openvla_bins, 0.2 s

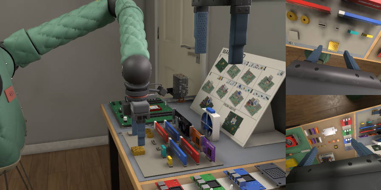R 124 -74 512, 2 96 28, -26 -26 93, 110. L -14 127 930, 2 96 28, 24 27 -93, 70. Base. Camera 435, -2 -96 -28

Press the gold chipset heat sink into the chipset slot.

128 128 129 128 128 128 255 128 128 128 128 128 128 161 128 128 128
